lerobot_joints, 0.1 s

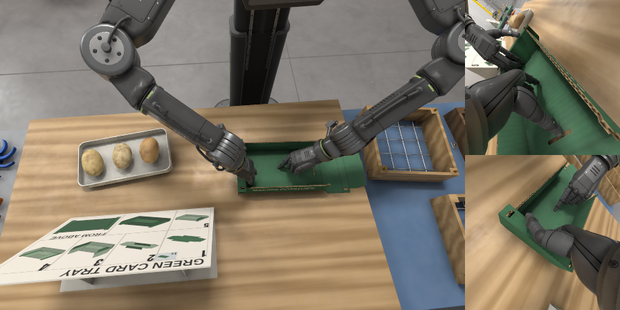R joints 71 43 -102 94 82 -53 -33, 460 -169 45, -4 -37 -93, 9 93 -37, 16, tips 74 60 63, 18 88 105, 5 89 105, -10 88 103, -24 87 86. L joints 75 27 -120 87 98 -22 -44, 455 34 11, 11 6 -99, 5 100 6, 64, tips 13 11 103, 13 -94 101, 5 -36 63, -8 -34 56, -18 -33 50. Torso joints 798. Base. Camera 685 -216 745, -37 6 -93, 12 99 2
{"right_j1.pos": 70.6, "right_j2.pos": 42.9, "right_j3.pos": -102.3, "right_j4.pos": 93.6, "right_j5.pos": 82.2, "right_j6.pos": -52.8, "right_j7.pos": -33.0, "right_grip.pos": 19, "right_thumb_x.pos": 74.5, "right_thumb_y.pos": 60.2, "right_thumb_z.pos": 63.3, "right_index_x.pos": 18.0, "right_index_y.pos": 87.9, "right_index_z.pos": 104.5, "right_middle_x.pos": 4.8, "right_middle_y.pos": 88.9, "right_middle_z.pos": 105.2, "right_ring_x.pos": -10.4, "right_ring_y.pos": 87.5, "right_ring_z.pos": 103.1, "right_little_x.pos": -24.4, "right_little_y.pos": 86.8, "right_little_z.pos": 86.2, "left_j1.pos": 75.2, "left_j2.pos": 26.7, "left_j3.pos": -119.7, "left_j4.pos": 87.4, "left_j5.pos": 97.6, "left_j6.pos": -22.4, "left_j7.pos": -44.1, "left_grip.pos": 79, "left_thumb_x.pos": 12.8, "left_thumb_y.pos": 11.1, "left_thumb_z.pos": 103.1, "left_index_x.pos": 12.7, "left_index_y.pos": -94.3, "left_index_z.pos": 101.4, "left_middle_x.pos": 5.4, "left_middle_y.pos": -36.4, "left_middle_z.pos": 62.8, "left_ring_x.pos": -8.5, "left_ring_y.pos": -33.7, "left_ring_z.pos": 56.0, "left_little_x.pos": -17.9, "left_little_y.pos": -32.7, "left_little_z.pos": 50.3, "t1.pos": 798.0, "forward.pos": 0.0, "left.pos": 0.0, "turn_left.pos": 0.0}

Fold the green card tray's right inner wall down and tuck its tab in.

{"right_j1.pos": 70.7, "right_j2.pos": 43.0, "right_j3.pos": -102.4, "right_j4.pos": 93.3, "right_j5.pos": 81.8, "right_j6.pos": -53.1, "right_j7.pos": -32.8, "right_grip.pos": 0, "right_thumb_x.pos": 74.8, "right_thumb_y.pos": 60.1, "right_thumb_z.pos": 63.0, "right_index_x.pos": 16.1, "right_index_y.pos": 80.8, "right_index_z.pos": 106.3, "right_middle_x.pos": 4.1, "right_middle_y.pos": 84.0, "right_middle_z.pos": 106.3, "right_ring_x.pos": -10.4, "right_ring_y.pos": 82.5, "right_ring_z.pos": 103.1, "right_little_x.pos": -23.8, "right_little_y.pos": 88.2, "right_little_z.pos": 85.8, "left_j1.pos": 75.2, "left_j2.pos": 26.1, "left_j3.pos": -120.5, "left_j4.pos": 86.4, "left_j5.pos": 97.0, "left_j6.pos": -23.1, "left_j7.pos": -43.6, "left_grip.pos": 60, "left_thumb_x.pos": 12.9, "left_thumb_y.pos": 11.1, "left_thumb_z.pos": 103.1, "left_index_x.pos": 15.6, "left_index_y.pos": -78.0, "left_index_z.pos": 106.1, "left_middle_x.pos": 5.4, "left_middle_y.pos": -36.4, "left_middle_z.pos": 62.7, "left_ring_x.pos": -8.5, "left_ring_y.pos": -33.9, "left_ring_z.pos": 55.9, "left_little_x.pos": -17.7, "left_little_y.pos": -32.7, "left_little_z.pos": 50.3, "t1.pos": 797.5, "forward.pos": 0.0, "left.pos": 0.0, "turn_left.pos": 0.0}
